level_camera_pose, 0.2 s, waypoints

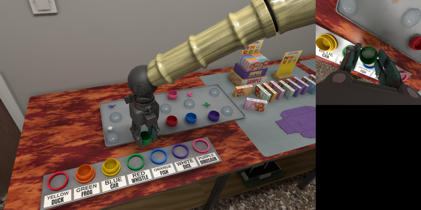R -26 557 472, 1 100 0, 87 -1 50, 47. Camera 647, 2 66 75, 100 -3 0
R494639368501600500587499550047

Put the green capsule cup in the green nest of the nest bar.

R486644352501600500588499548043
